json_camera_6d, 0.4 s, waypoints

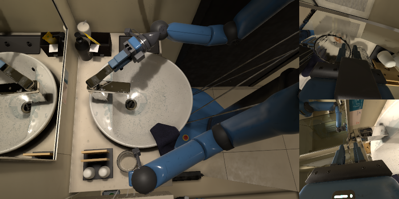R -134 -127 732, -77 63 -9, 6 21 98, 28. L -33 307 783, -8 32 95, -99 6 -10, 22. Camera 909, 8 -32 -95
{"right": {"position": [-0.134, -0.127, 0.732], "rotation": [-0.631, -0.749, 0.201, 0.060, 0.211, 0.976], "gripper": 0.028}, "left": {"position": [-0.033, 0.307, 0.783], "rotation": [0.087, 0.947, -0.310, -0.993, 0.058, -0.099], "gripper": 0.022}}

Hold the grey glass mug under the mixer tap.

{"right": {"position": [-0.134, -0.127, 0.732], "rotation": [-0.631, -0.749, 0.201, 0.060, 0.211, 0.976], "gripper": 0.028}, "left": {"position": [-0.033, 0.307, 0.783], "rotation": [0.087, 0.947, -0.310, -0.993, 0.058, -0.100], "gripper": 0.000}}
